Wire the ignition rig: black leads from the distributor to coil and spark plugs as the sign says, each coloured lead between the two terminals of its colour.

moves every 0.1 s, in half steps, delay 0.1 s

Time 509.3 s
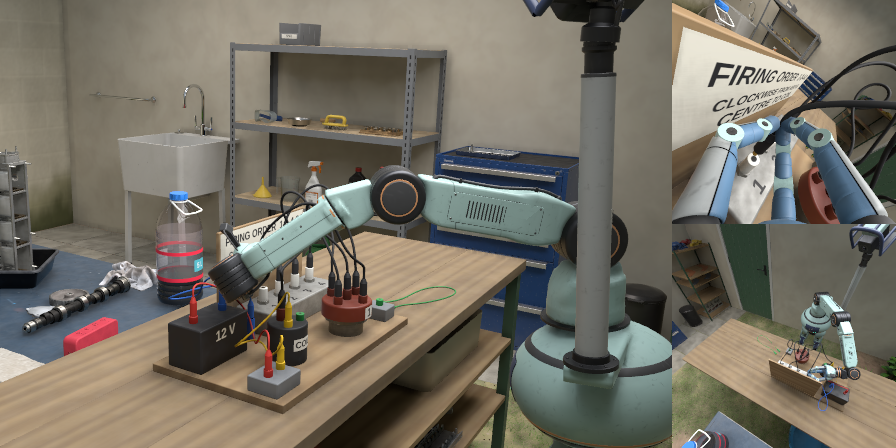C514 R462615642512510599599489489000t500486647i506501649m496501648e531567584

hold
hold
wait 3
R504508500499500498500
R509514501
R509514501
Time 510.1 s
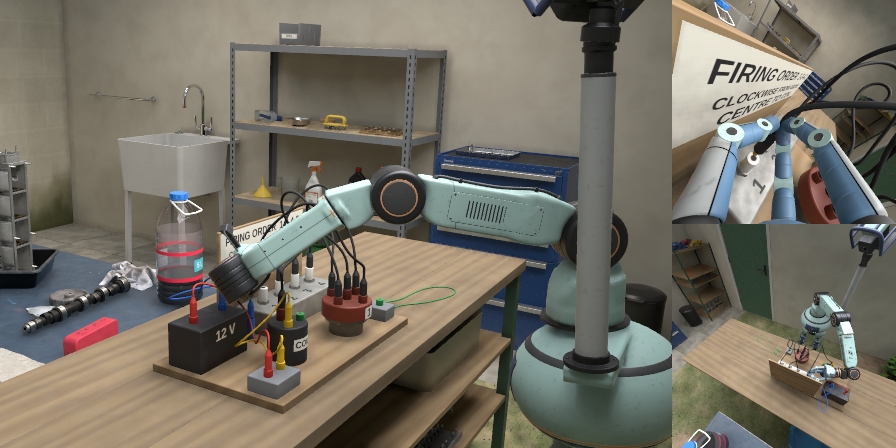C514 R463616642512510599599489489000t500486647i506501649m496501648e531567584

R504512500
hold
hold
hold
hold
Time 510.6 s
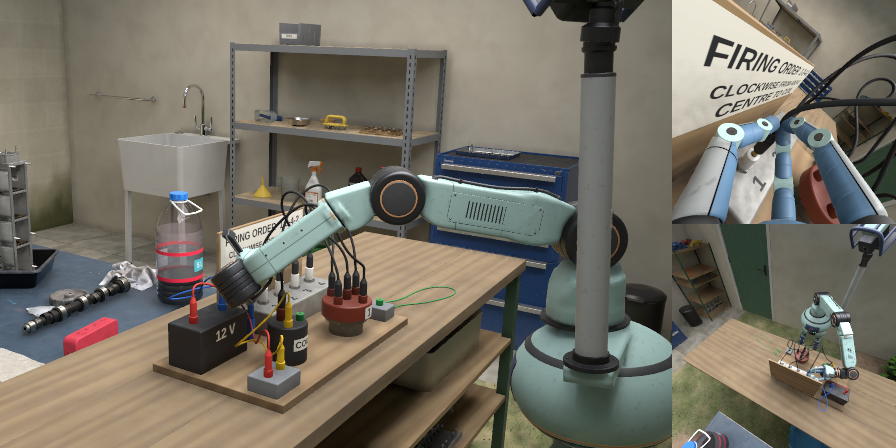C514 R464618642512510599599489489000t500486647i506501649m496501648e531568584

R498504501
R499508503
R501510502
R501510502
R500512500
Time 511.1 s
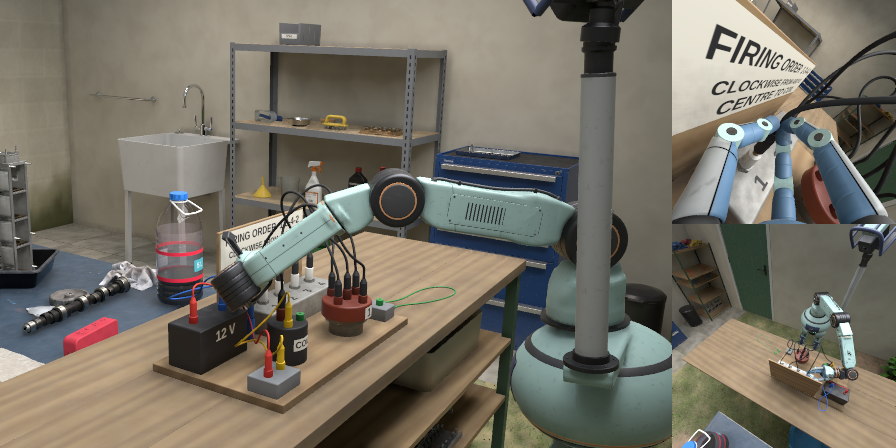C514 R464620642512510599599489489000t500486647i506501649m496501648e530569584

R500512500
hold
hold
R500496500
R500488500
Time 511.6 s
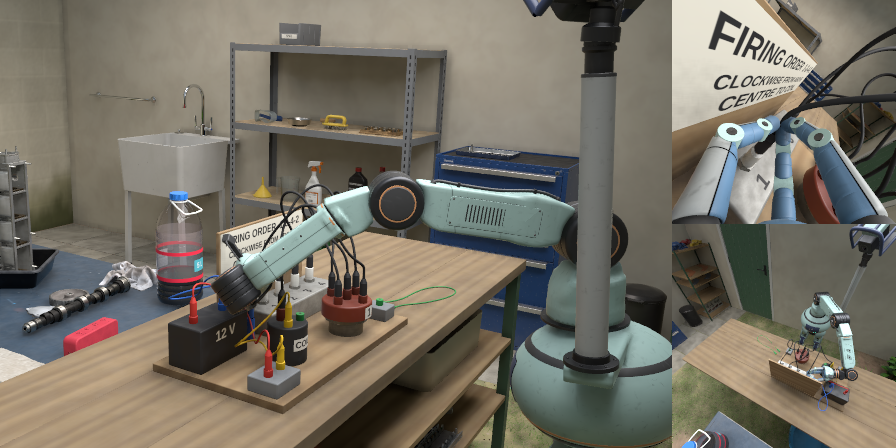C514 R464621642512510599599489489000t500486647i506501649m496501648e530570584

R498482501
R496476500
R496480500
R496486500
hold
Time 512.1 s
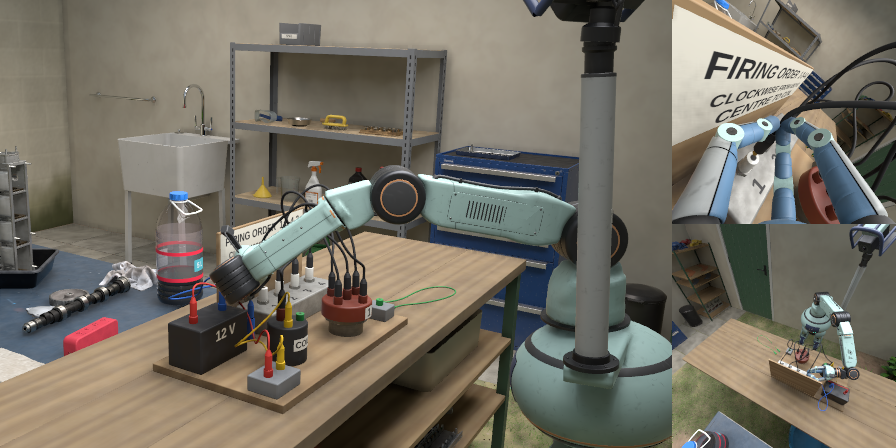C514 R463616642512510599599489489000t500486647i506501649m496501648e531567584

hold
hold
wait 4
R502506499
R506510500
R506512500
